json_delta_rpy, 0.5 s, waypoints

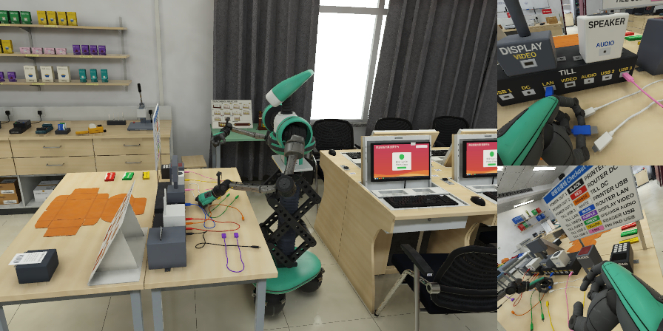R 396 -288 217, -13 91 -40, 99 14 0, 10, tips 17 30 106, 17 65 108, 7 43 74, -10 40 66, -21 39 59. L 523 158 -3, 5 -51 -86, -99 -10 1, 3, tips 16 -33 107, 26 -58 108, 7 -44 66, -10 -40 59, -21 -40 53. Base. Camera 590 2022 934, -16 -92 -35, -99 16 3

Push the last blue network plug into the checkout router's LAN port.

{"right": {"position": {"x": 0.2, "y": 0.1, "z": -0.1}, "thumb": {"thumb_x": -0.2, "thumb_y": -0.2, "thumb_z": 0.0}, "index": {"index_x": -0.3, "index_y": -0.2, "index_z": -0.1}, "middle": {"middle_x": 0.0, "middle_y": 0.1, "middle_z": -0.7}, "ring": {"ring_x": -0.1, "ring_y": -0.1, "ring_z": 0.0}, "little": {"little_x": 0.3, "little_y": 0.0, "little_z": 0.1}}, "left": {"position": {"x": -0.9, "y": 2.1, "z": 20.4}, "rotation": {"roll": 0.0, "pitch": 0.0, "yaw": 0.5}, "grip": 0.00, "thumb": {"thumb_x": 2.6, "thumb_y": -13.6, "thumb_z": -7.7}, "index": {"index_x": -4.4, "index_y": 14.6, "index_z": -8.5}, "middle": {"middle_x": 0.0, "middle_y": -1.0, "middle_z": -3.0}, "ring": {"ring_x": -1.1, "ring_y": -1.7, "ring_z": -2.7}, "little": {"little_x": 0.0, "little_y": -1.0, "little_z": -2.0}}}
